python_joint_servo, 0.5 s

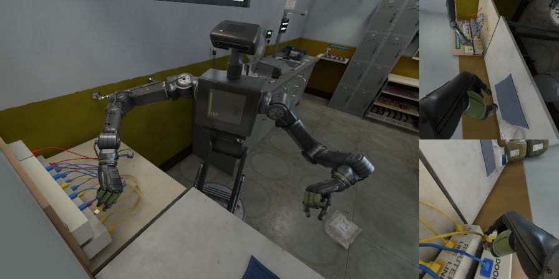R joints 60 59 -67 96 68 -35 -48, 596 -272 161, 63 -21 -75, 32 95 0, 2, tips 12 34 124, 20 58 127, 7 45 63, -10 43 55, -22 42 51. L joints -13 45 43 115 93 -85 -98, 381 420 207, 68 7 -73, -9 100 1, 12, tips 16 -28 125, 15 -66 126, 6 -44 74, -10 -41 66, -21 -39 59. Torso joints 427. Base. Camera 860 154 763, -78 -21 -59, -33 94 9
right.servo_j([1.043, 1.034, -1.170, 1.682, 1.195, -0.612, -0.835])
right.gripper.move(0.002)
right.move_thumb(0.012, 0.034, 0.124)
right.move_index(0.020, 0.058, 0.127)
right.move_middle(0.007, 0.045, 0.063)
right.move_ring(-0.010, 0.043, 0.055)
right.move_little(-0.022, 0.042, 0.051)
left.servo_j([-0.226, 0.791, 0.749, 2.004, 1.623, -1.489, -1.717])
left.gripper.move(0.012)
left.move_thumb(0.016, -0.028, 0.125)
left.move_index(0.015, -0.066, 0.126)
left.move_middle(0.006, -0.044, 0.074)
left.move_ring(-0.010, -0.041, 0.066)
left.move_little(-0.021, -0.039, 0.059)
torso.move(0.427)
base.move(0.000, 0.000, 0.000)

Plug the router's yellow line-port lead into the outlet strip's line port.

right.servo_j([1.106, 0.949, -1.161, 1.558, 1.345, -0.724, -0.871])
right.gripper.move(0.000)
right.move_thumb(0.019, 0.053, 0.118)
right.move_index(0.020, 0.039, 0.119)
right.move_ring(-0.011, 0.043, 0.056)
left.move_thumb(0.016, -0.028, 0.124)
left.move_ring(-0.010, -0.041, 0.065)
left.move_little(-0.022, -0.039, 0.059)
